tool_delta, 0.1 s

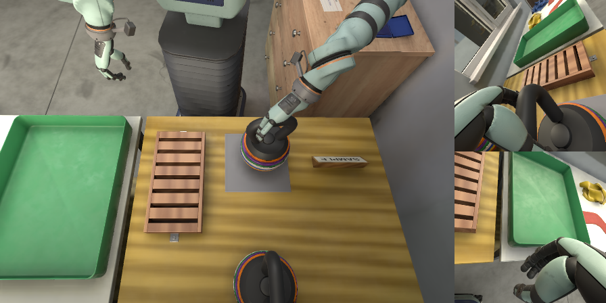R -281 532 494, 29 91 29, -65 41 -64, 17, tips 13 24 104, 20 54 105, 5 54 105. L 128 532 316, 0 100 0, 79 0 61, 78, tips 16 7 105, 19 -84 105, 5 -85 105. Base. Camera 715, 2 91 42, 100 -2 0

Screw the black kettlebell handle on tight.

R500500500500500500499t500500500i500500500m500500500 L501500502500500507482t482485500i506511502 B500500500
